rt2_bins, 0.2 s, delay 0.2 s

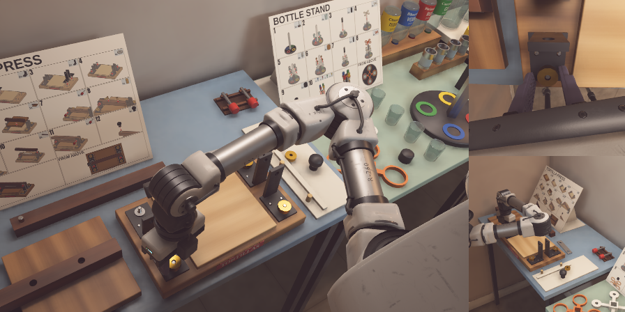R 534 197 862, 0 0 -100, 30 -95 0, 35. Base. Camera 145 398 1666, 53 -41 -74, -50 -86 12

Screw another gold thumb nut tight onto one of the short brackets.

0 128 128 128 128 128 215 173 128 128 128
